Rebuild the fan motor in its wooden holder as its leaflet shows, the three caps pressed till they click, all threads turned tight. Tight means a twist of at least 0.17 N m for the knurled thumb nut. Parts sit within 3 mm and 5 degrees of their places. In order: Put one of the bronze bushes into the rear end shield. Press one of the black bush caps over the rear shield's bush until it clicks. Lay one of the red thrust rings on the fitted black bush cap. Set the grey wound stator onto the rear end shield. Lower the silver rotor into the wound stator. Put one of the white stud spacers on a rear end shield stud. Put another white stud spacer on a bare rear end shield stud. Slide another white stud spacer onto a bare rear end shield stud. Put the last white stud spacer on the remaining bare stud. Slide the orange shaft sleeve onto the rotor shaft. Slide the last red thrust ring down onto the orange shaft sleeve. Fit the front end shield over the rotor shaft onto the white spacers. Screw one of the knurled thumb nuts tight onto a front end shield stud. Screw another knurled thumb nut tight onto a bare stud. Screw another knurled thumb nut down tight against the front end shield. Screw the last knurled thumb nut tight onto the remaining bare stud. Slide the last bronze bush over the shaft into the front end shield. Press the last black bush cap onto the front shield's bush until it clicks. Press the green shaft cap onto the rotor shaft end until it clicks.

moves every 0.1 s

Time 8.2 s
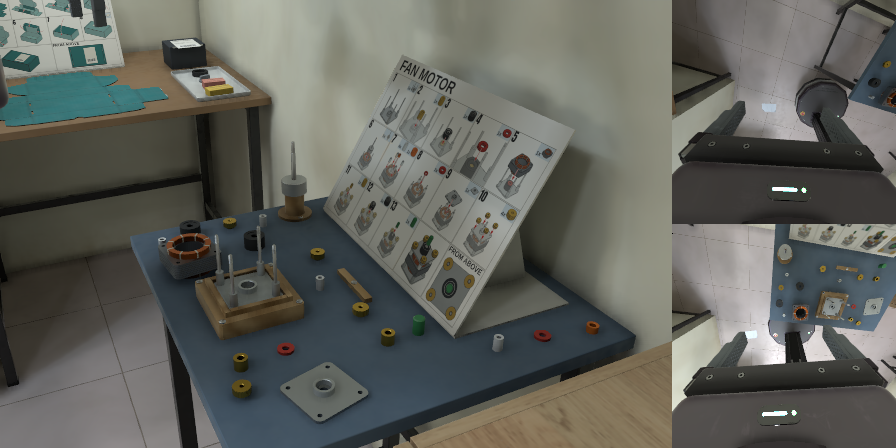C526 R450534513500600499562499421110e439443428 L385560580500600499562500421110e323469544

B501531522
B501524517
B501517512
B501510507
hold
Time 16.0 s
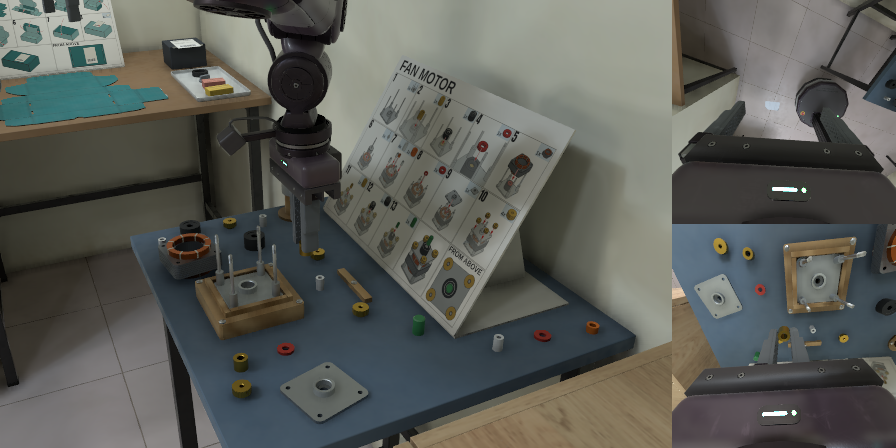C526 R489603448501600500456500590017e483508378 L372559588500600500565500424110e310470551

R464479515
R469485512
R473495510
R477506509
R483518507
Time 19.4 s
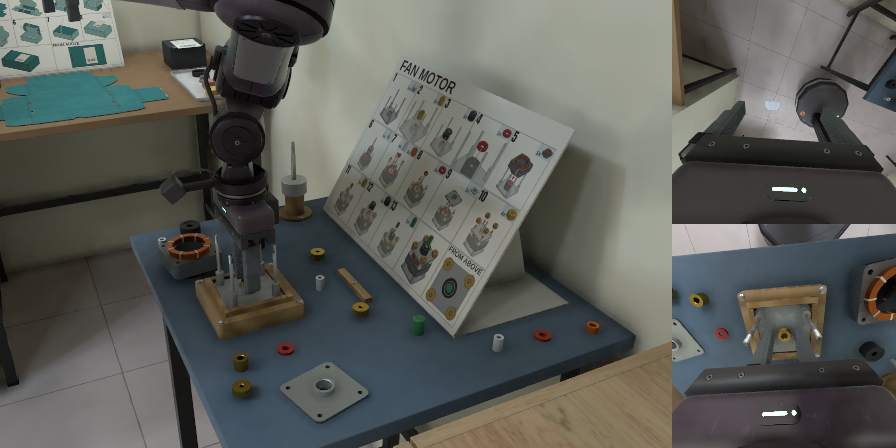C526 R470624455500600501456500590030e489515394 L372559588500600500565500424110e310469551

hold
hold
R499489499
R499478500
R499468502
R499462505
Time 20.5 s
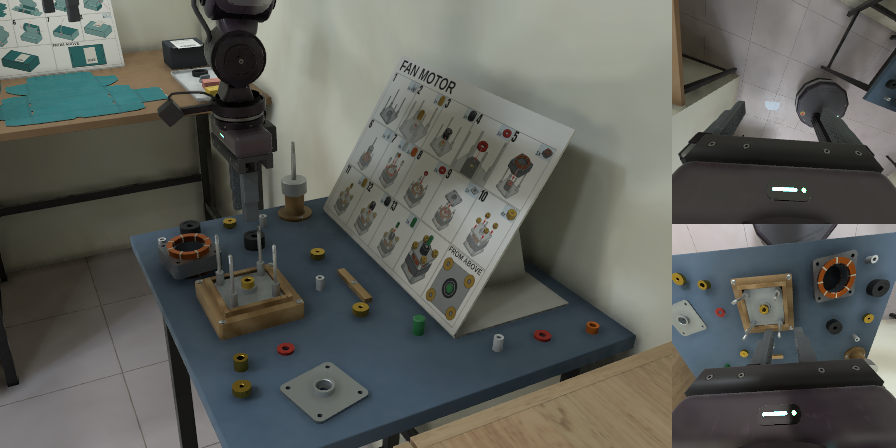C526 R470603468500600500456500590030e490507402 L372559588500600500565500424110e310470551

R497513539500500500522
R496520543
R496524544
R497527542
R498527536
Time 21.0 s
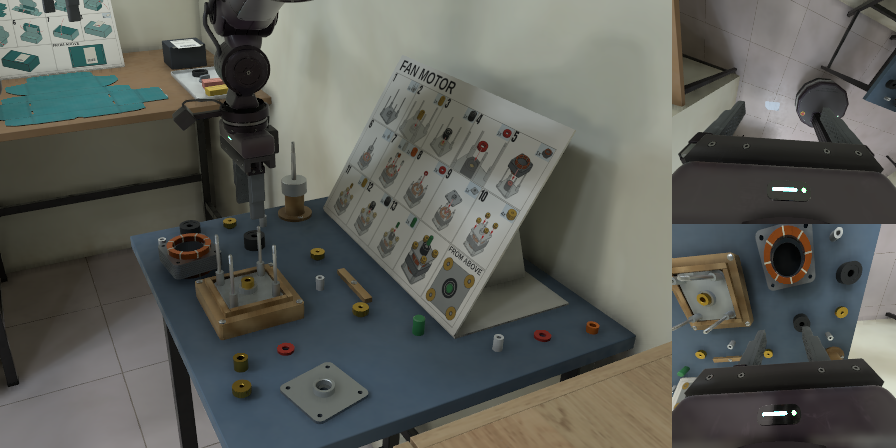C526 R468612490500600500456500590052e489514428 L372559589500600500565500424110e310470551

R499523524
R500518511
R500510503
hold
hold
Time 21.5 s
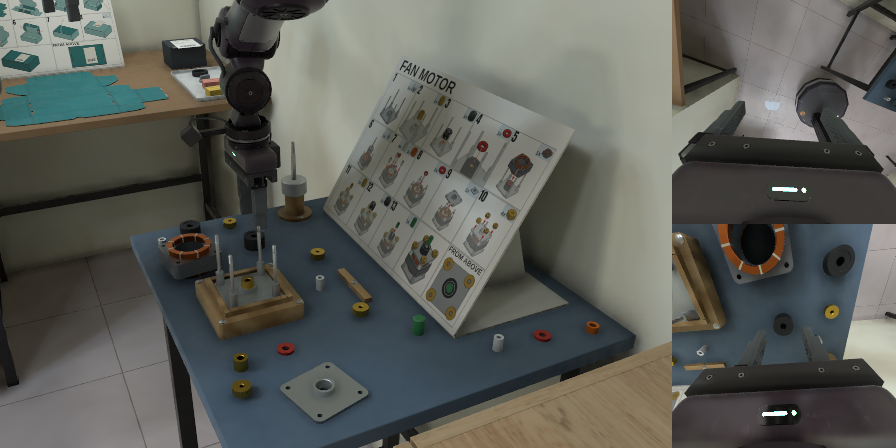C526 R468622500500600500456500590052e486518436 L372559589500600500565500424110e309470551

hold
R499507498
R499515497e497506505
R500518498e496507507
R500517499
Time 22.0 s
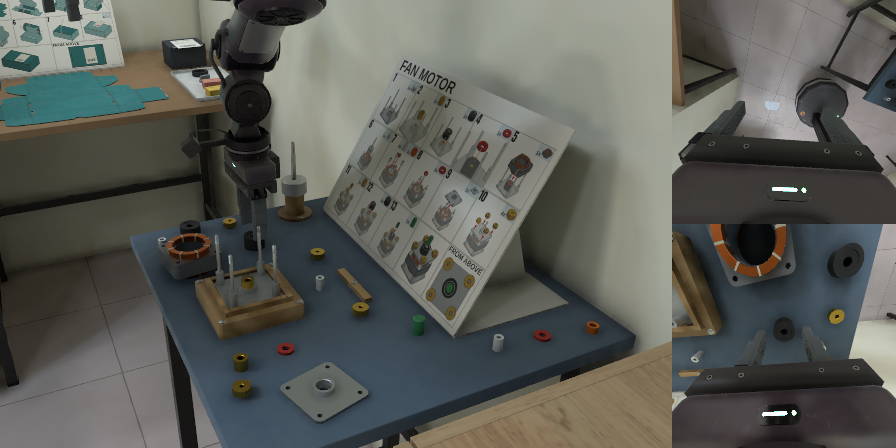C526 R468627499500600500456500590052e485520437 L372559589500600500565500424110e310469551

R500514498500501500500
R500509499
hold
R499501498
R500499498500500500460
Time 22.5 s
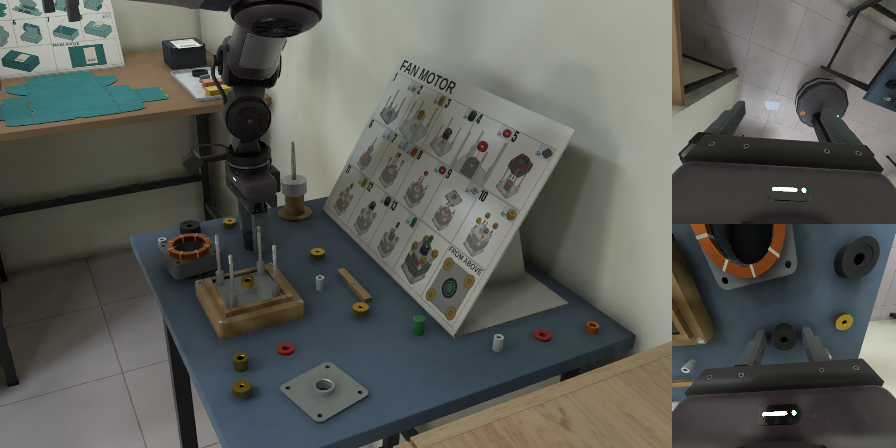C526 R468632499500600500457500590052e485523438 L372559589500600500565500424110e309469551

R500499498500500500460
R500499499500500500460
hold
hold
R500499499501500500460
R500499499501500500490
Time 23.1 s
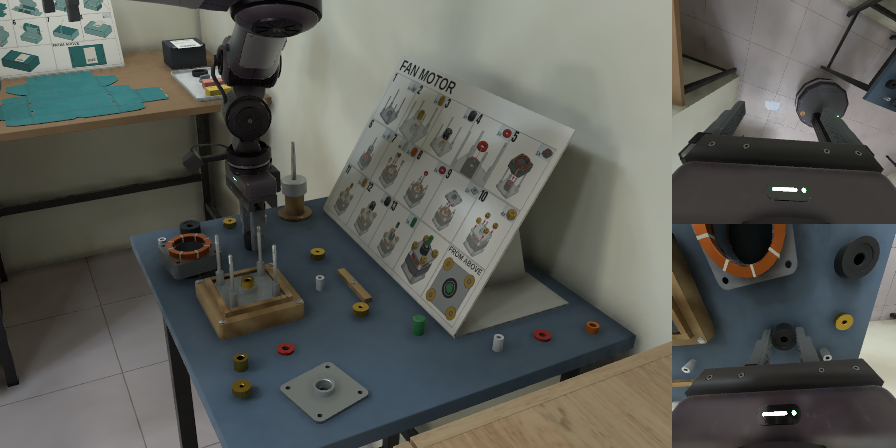C526 R468632499500600500457500590033e485523438 L372559589500600500565500424110e310469551

R500499498500500500490
R500500498500500500490
R500500499
hold
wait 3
R499489498
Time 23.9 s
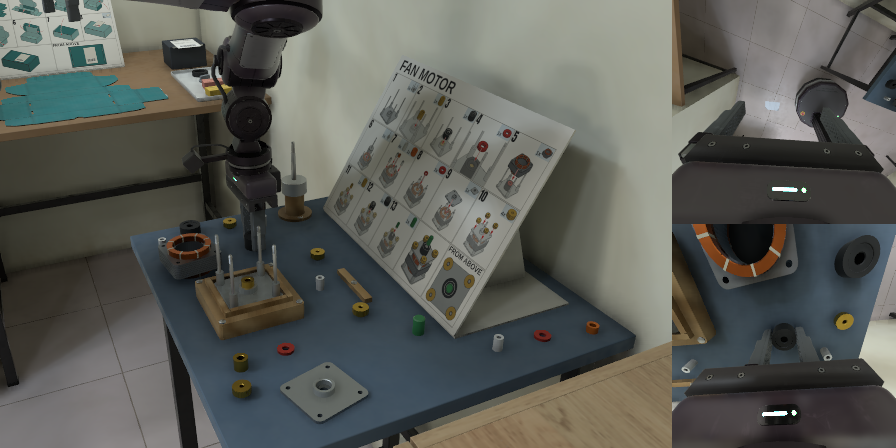C526 R468632499500600500457500590033e485523438 L372559589500600500565500424110e310469551

R499478496
R501467490
R502461481
R502461472
R502465465
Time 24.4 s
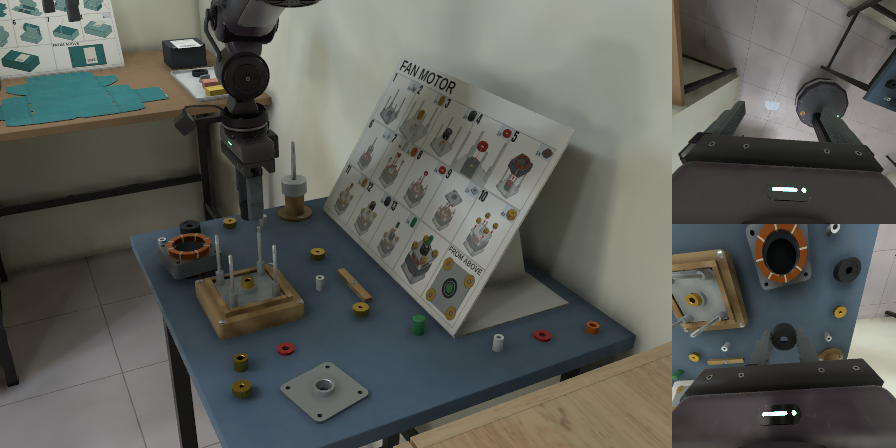C526 R468613490500600501457499590033e489514427 L372559589500600500565500424110e309469551

R502468459
R502472456e504482458 Le504500502
R502479457
R503486460
R503496464
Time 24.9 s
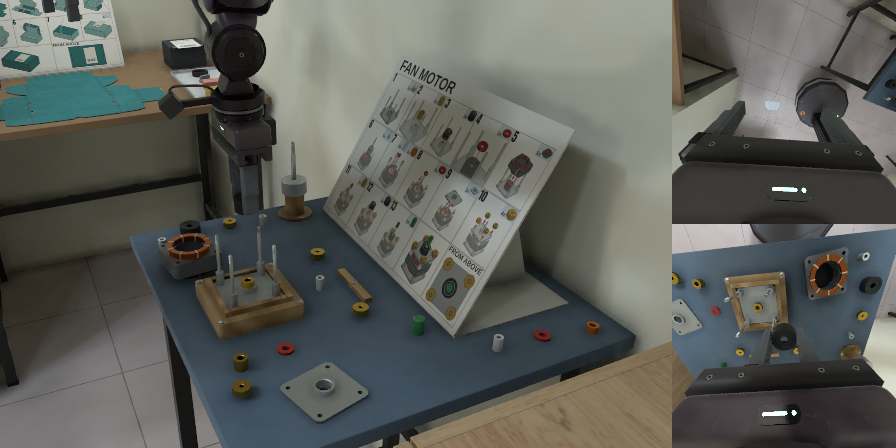C526 R470601468500600501457499590033e490506403 L372559588500600500565500424110e310470551

R502505468
R501515473
R501524479
R501532486
R501536491
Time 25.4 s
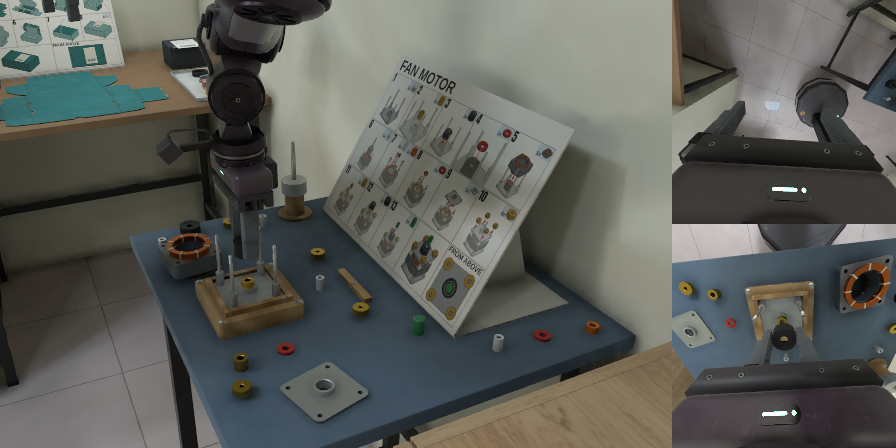C526 R470614456500600500457500590033e488511392 L372559588500600500565500424110e310470551

R500530495
R500520498e501506507
R499510499
hold
R499500499
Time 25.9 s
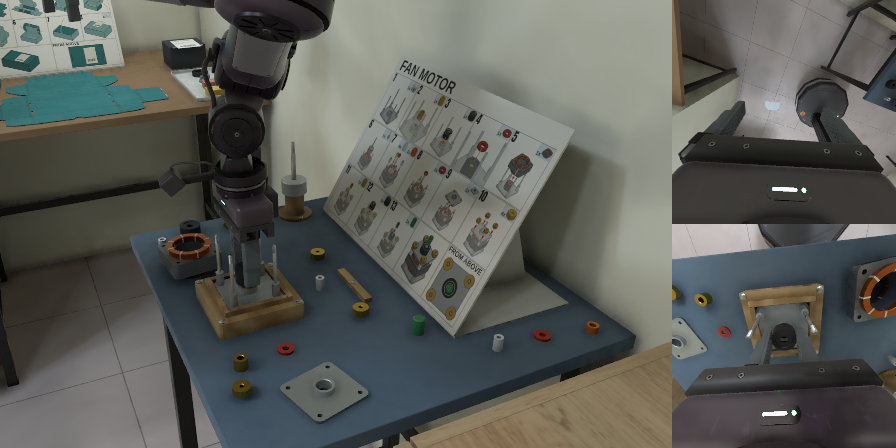C526 R470622455500600500457500590033e488514394 L372559589500600500565500424110e310470551

hold
R500500499
R500502499
R499505499
R499505499
R499504499
